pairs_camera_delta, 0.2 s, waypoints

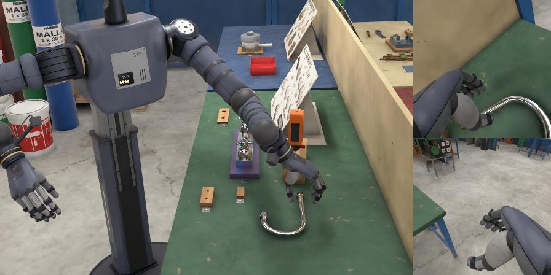R -380 163 1246, 53 70 49, 28 40 -87, 68, tips 15 5 124, 21 88 126, 4 88 125, -13 89 122, -27 89 109. L 268 168 1380, 5 90 44, -99 0 12, 43, tips 15 -18 124, 21 -76 125, 4 -76 125, -13 -77 122, -28 -79 109. Base. Camera 838, -6 -90 -43

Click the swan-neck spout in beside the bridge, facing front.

R: position x=+0 y=+0 z=+0 rotation rx=+0.0 ry=-0.1 rz=-0.1 grip=+1 thumb thumb_x=+0 thumb_y=+0 thumb_z=+0 index index_x=+0 index_y=+1 index_z=+0 middle middle_x=+0 middle_y=+1 middle_z=+0 ring ring_x=+0 ring_y=+0 ring_z=+0 little little_x=+0 little_y=+1 little_z=-1 | L: position x=+0 y=+17 z=+3 rotation rx=+0.0 ry=+0.0 rz=+0.0 grip=+1 thumb thumb_x=+0 thumb_y=+0 thumb_z=+0 index index_x=+0 index_y=+0 index_z=+0 middle middle_x=+0 middle_y=+1 middle_z=+0 ring ring_x=+0 ring_y=+0 ring_z=+0 little little_x=+0 little_y=+0 little_z=+0 | base forward=+0 left=+0 turn_left=+0.0
